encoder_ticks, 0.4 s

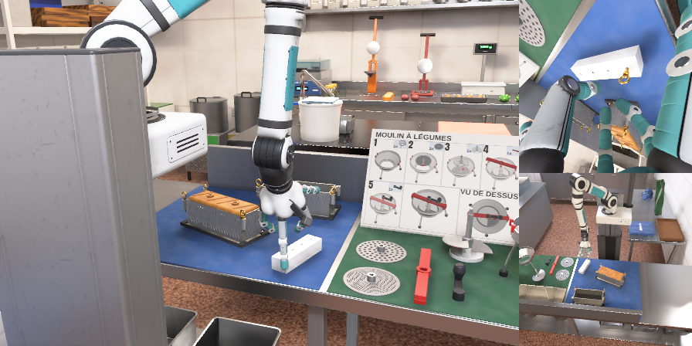R joints 46 47 139 -46 -35 -89, 383 -190 111, 51 6 -86, 4 100 9, 31, tips 0 -23 147, 113 -37 129, 14 19 147, -14 19 147, -113 -36 129. Torso joints 926. Base. Camera -588 -529 552, 88 37 -29, 38 -92 -2
2576,2582,3630,1527,1649,1040,31,0,-23,147,113,-37,129,14,19,147,-14,19,147,-113,-36,129,926,0,0,2048

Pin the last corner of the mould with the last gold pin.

2610,2629,3621,1488,1615,1021,31,0,-23,146,113,-37,129,14,19,147,-14,19,147,-112,-37,129,926,0,0,2048
